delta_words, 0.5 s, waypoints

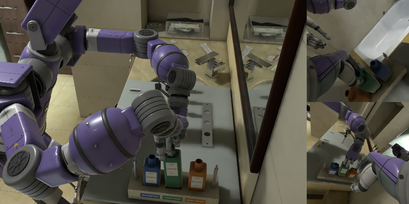R 35 575 569, 0 100 0, 47 0 88, 50, tips 15 14 124, 23 79 125, 7 79 126, -10 40 66. L 52 709 696, 10 99 -12, 37 7 93, 16, tips 15 -28 125, 23 -57 126, 6 -59 125, -10 -43 56. Base. Camera 921, 0 60 80, 100 0 0

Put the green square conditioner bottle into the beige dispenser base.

R open 1t500499499i500500500m500500500r500500500 L left 3 down 4 away 4 tipaway 1 close 15t503483495i497514494m500503499r500501500
